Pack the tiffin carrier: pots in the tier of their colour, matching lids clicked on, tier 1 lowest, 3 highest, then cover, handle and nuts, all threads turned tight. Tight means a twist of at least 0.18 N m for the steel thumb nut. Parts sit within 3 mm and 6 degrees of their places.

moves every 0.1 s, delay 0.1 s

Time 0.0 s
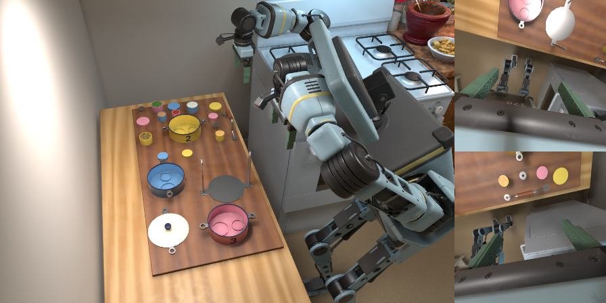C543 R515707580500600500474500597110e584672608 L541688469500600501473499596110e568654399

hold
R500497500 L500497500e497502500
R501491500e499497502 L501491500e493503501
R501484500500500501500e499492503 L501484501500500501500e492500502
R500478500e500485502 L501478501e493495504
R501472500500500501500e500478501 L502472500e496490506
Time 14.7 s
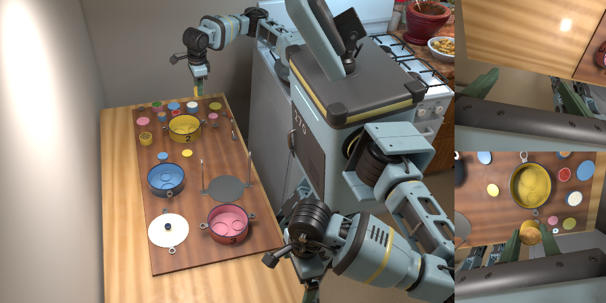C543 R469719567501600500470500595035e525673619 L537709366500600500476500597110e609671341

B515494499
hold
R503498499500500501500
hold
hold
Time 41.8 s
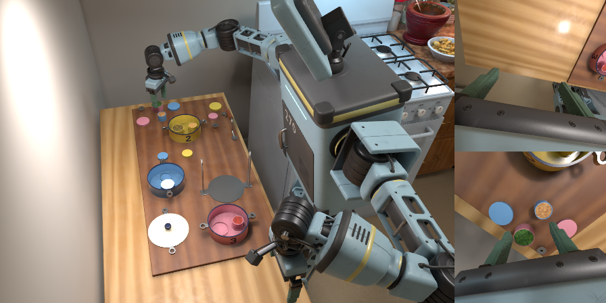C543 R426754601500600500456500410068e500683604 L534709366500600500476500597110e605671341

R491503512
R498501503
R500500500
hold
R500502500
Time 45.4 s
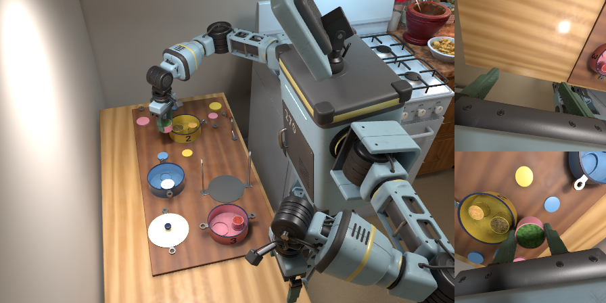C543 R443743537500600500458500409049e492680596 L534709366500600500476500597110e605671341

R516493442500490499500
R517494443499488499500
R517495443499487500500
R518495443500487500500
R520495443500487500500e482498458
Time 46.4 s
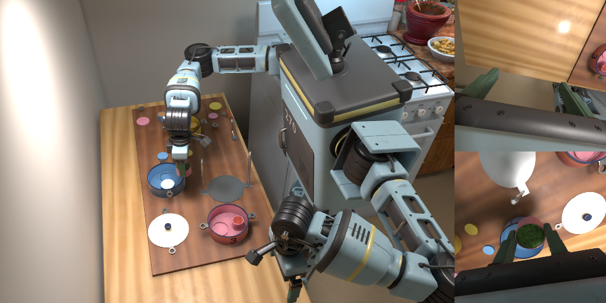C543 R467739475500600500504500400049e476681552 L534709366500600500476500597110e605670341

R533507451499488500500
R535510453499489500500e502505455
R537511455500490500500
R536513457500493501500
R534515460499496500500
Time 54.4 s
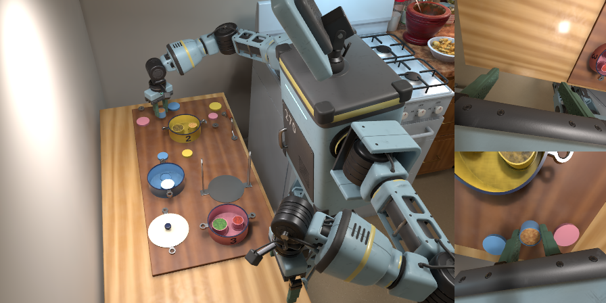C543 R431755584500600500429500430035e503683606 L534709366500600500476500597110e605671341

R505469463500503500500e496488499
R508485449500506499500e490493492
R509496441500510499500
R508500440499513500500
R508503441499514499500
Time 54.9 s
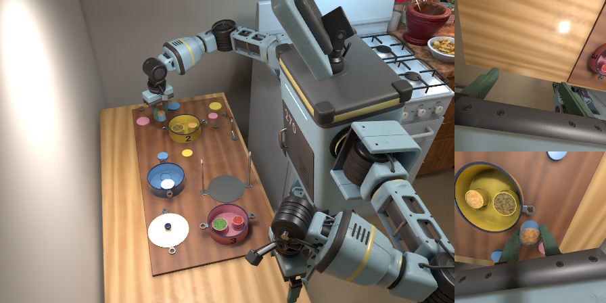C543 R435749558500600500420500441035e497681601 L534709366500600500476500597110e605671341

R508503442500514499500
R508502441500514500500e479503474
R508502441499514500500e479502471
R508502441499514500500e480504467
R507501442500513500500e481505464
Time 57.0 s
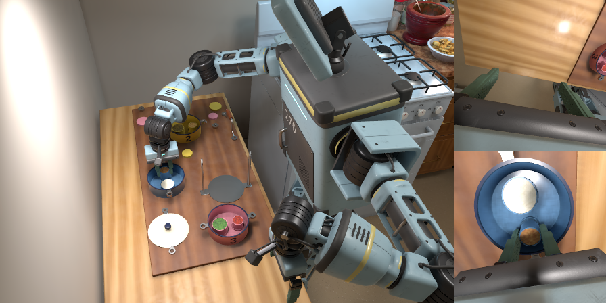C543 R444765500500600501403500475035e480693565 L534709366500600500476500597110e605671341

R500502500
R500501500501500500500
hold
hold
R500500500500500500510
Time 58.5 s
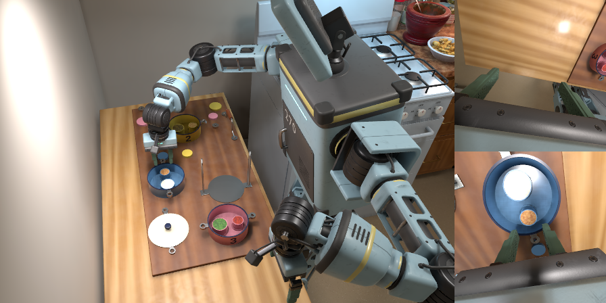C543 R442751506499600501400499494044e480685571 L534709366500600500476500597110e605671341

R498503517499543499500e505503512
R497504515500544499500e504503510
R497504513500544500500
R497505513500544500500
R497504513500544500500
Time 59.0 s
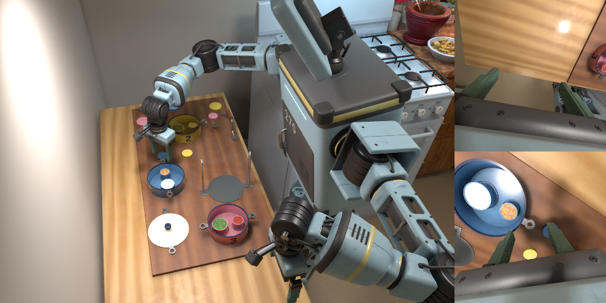C543 R440753514500600500428500569060e483687577 L534709366500600500476500597110e605671341

R497505514500545500500
R497506513500544500500e505502508
R498506513499544500500e505501508
R498506513499544500500e505503508
R497507515500542499500e505505508
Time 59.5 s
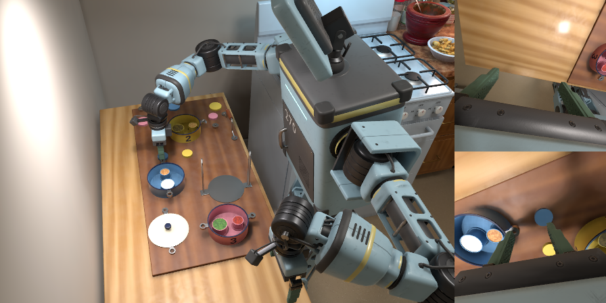C543 R439757522500600500511500599060e486689582 L534709366500600500476500597110e605671341

R496508518500532499500e506504509
R496508519500521500500
R497504512500510501500
R500502504500503500500
R500500500
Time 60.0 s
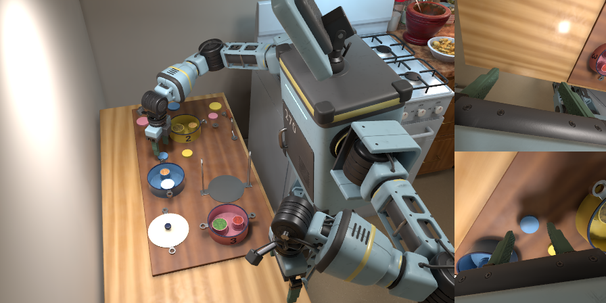C543 R437759528500600500538500593060e488691585 L534709366500600500476500597110e605671341

hold
R500502499
R501508499
R501515498
R501519498
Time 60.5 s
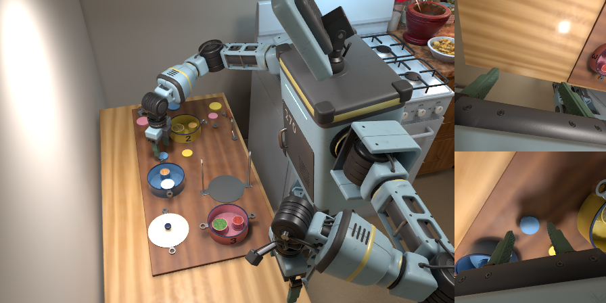C543 R438764528500600500538500593060e488692584 L534709366500600500476500597110e605671341

R500519499
R500515500
R500510499
R500505500
hold
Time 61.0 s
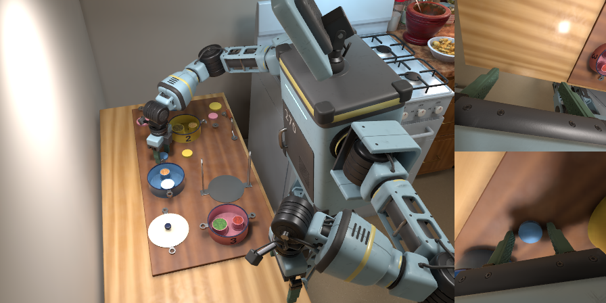C543 R438770528500600500538500593060e488695583 L534709366500600500476500597110e605671341

R500501500500500500473
hold
hold
hold
hold
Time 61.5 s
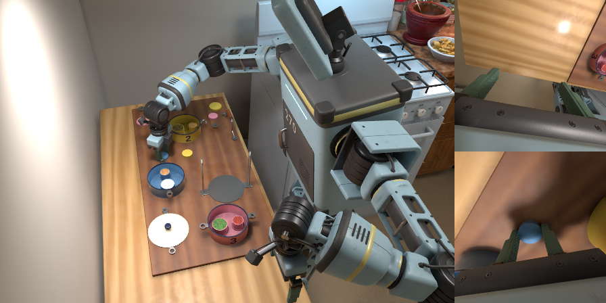C543 R438770528500600501538499593041e488695583 L534709366500600500476500597110e605671341

hold
R500490500499500501490
R500478499
R500463497500500500500e497482504
R502457492501502499500
R503467483500514499500
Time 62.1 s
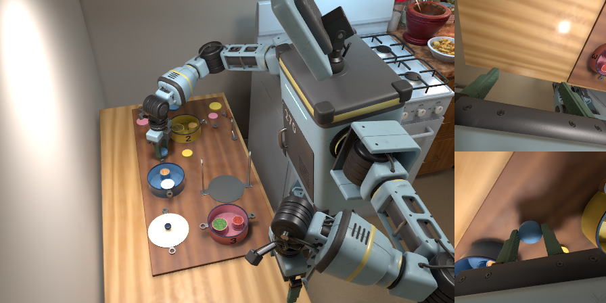C543 R438758527499600500538500593041e487689585 L534709366500600500476500597110e605671341

R505483475500527500500
R505495474500535500500
R504500475499539500500
R504505476499540499500e493505484
R504506476500538500500e493504483
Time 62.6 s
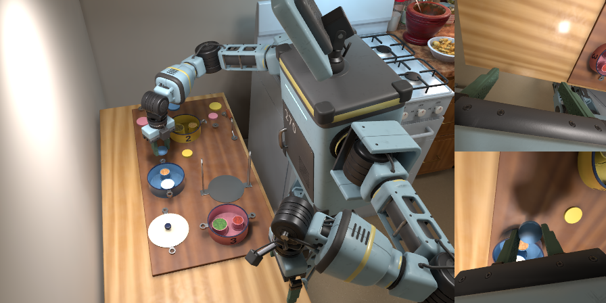C543 R441752514500600500582500557041e484691577 L534709366500600500476500597110e605671341

R504506476500527500500
R504506479499515500500
R502504488
R500501497500502500500
R500500500
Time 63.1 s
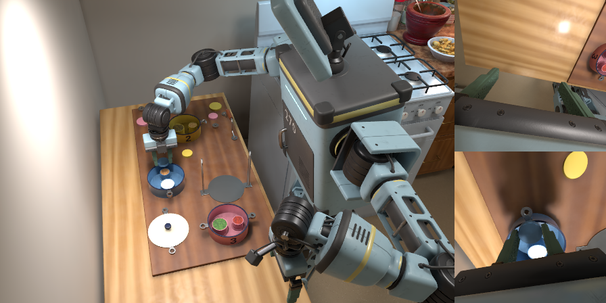C543 R442754504500600499597501525041e482693571 L534709366500600500476500597110e605671341

hold
R501500499
R501500495
R502501492
R502504492
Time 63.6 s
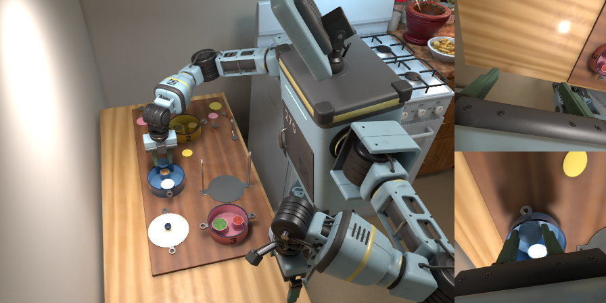C543 R443754503500600500597500525041e481693569 L534709366500600500476500597110e605671341

R502507494501500500500
R502509496501500499500
R501510498
R500510499
R500509499
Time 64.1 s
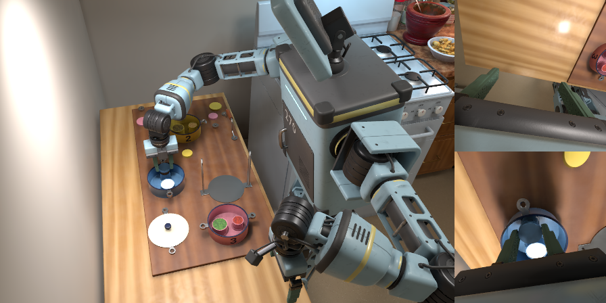C543 R444759500501600501597499525041e481696566 L534709366500600500476500597110e605671341

R500509500
R500509500
R500509500
R500509500
R500511500
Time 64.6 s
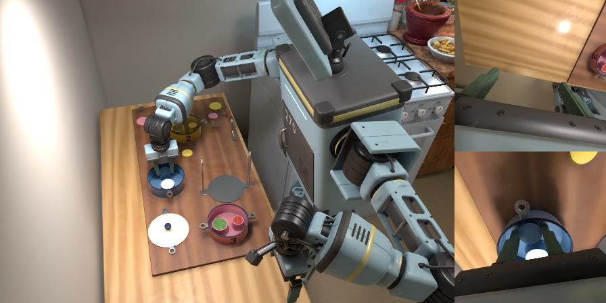C543 R443763500500600501597499525041e482697566 L534709366500600500476500597110e605671341

R500514500
R500514500
R500512500
R500506501
R500500501
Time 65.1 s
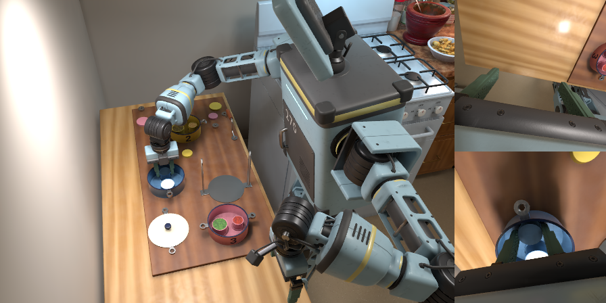C543 R444764500501600500597499525041e482698566 L534709366500600500476500597110e604671341

R500495501
R500491501e499492501
R500492500
hold
hold
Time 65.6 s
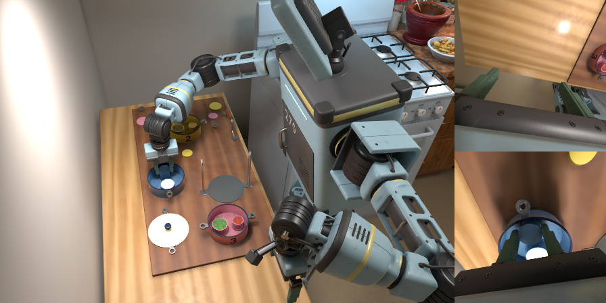C543 R444762500501600501597499525041e482696566 L534709366500600500476500597110e605670341

hold
hold
hold
R500505500
R499509499
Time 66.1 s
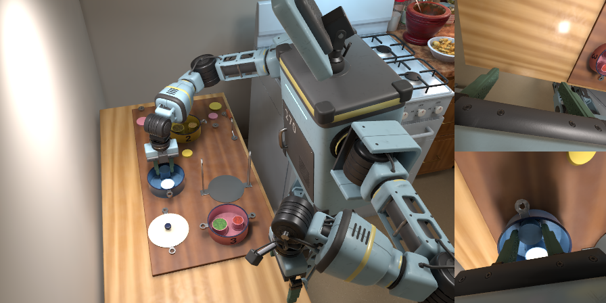C543 R444763500501600501597499525041e482696566 L534709366500600500476500597110e605670341

R500507499
R500502500500500500510
hold
hold
hold
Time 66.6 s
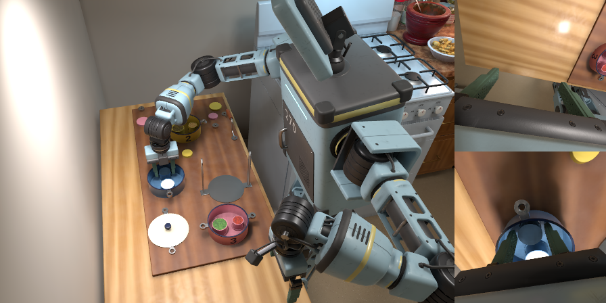C543 R444764500501600501597499525051e482697565 L534709366500600500476500597110e605670341

R500498500
R500489500
R499479502
R495471513
R490470527500500500523
R484482542500499500500
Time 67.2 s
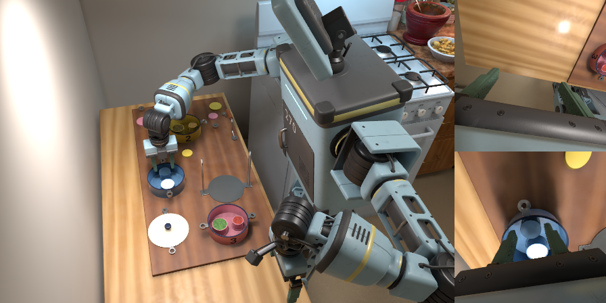C543 R442754504500600501597499525051e482692571 L534709366500600500476500597110e605670341

R480497551500498500500e509491529
R478505554500498500500
R478506554500497500500
R479507554500496500500
R479507554500497501500
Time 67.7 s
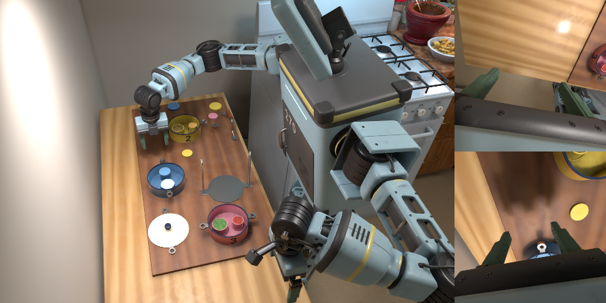C543 R429753535501600500595499530074e487690585 L534709366500600500476500597110e605671341

R478507554500497501500
R478507554501496500500e504496508
R478507554501497500500
R478506553500497501500
R479506552
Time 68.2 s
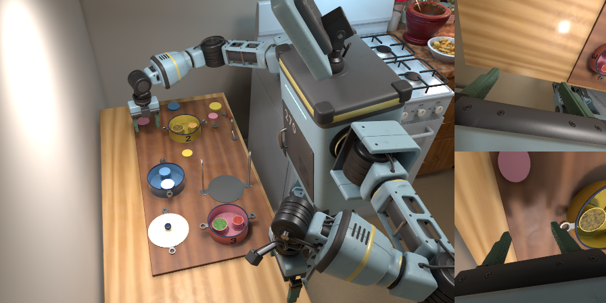C543 R418757561501600500594499535074e489689589 L534709366500600500476500597110e605671341

R480506549501498501500
R485505538
R489503525
R494501512
hold
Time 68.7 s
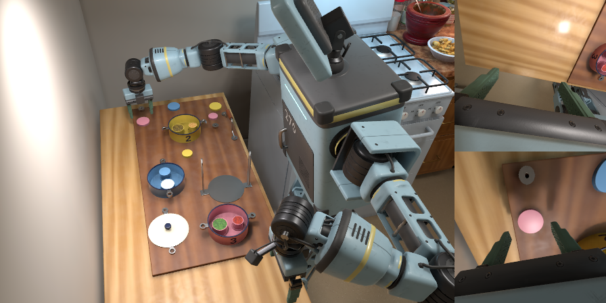C543 R410759582500600500593500537074e486690583 L534709366500600500476500597110e605671341

R499500500
hold
hold
R502508498
R503516497
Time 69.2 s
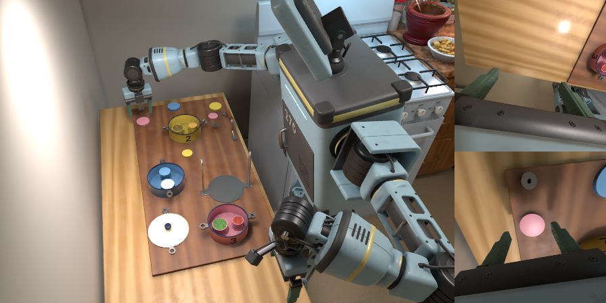C543 R410759582500600500593500537074e486691582 L534709366500600500476500597110e605671341

R503521497
R501520498
R501516499
R500511500
hold
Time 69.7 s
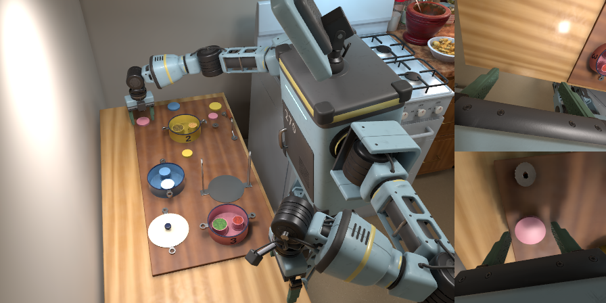C543 R411770581500600500593500537074e486695579 L534709366500600500476500597110e605671341

hold
R500501500500500500473
hold
hold
R499501499
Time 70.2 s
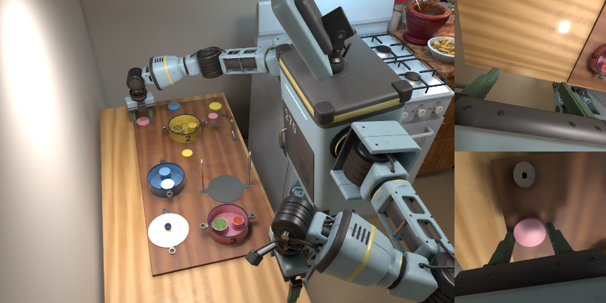C543 R411770581500600500593500537055e486695579 L534709366500600500476500597110e605671341

hold
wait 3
R499489499
R501478496e504486515
R507474483500499500500
R514477467
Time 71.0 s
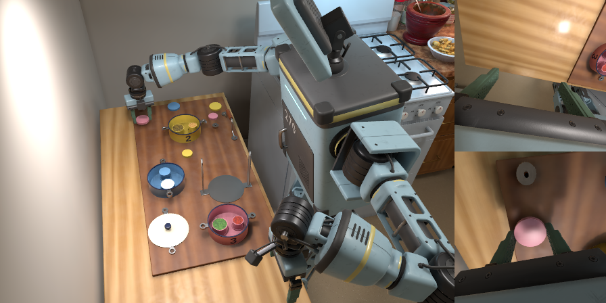C543 R411763579499600500593500537055e488691585 L534709366500600500476500597110e605670341

R517484455499497499500
R519490446499493499500
R522495441500489500500
R522496441500486500500e497499496
R522495441499483499500e493498490
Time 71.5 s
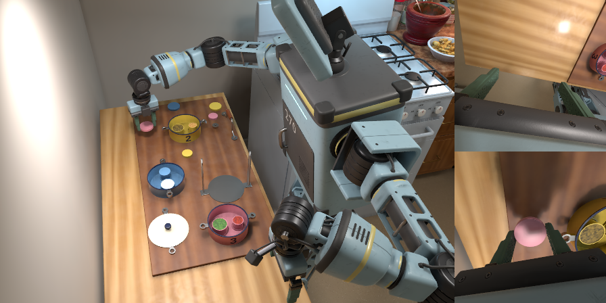C543 R422757552499600501587500549055e489690588 L534709366500600500476500597110e605671341

R521495441499481499500e491500485
R521496441500480500500e490502481
R521496441500479500500e489502477
R522496442500479500500e488502473
R521496442500480500500e488502470
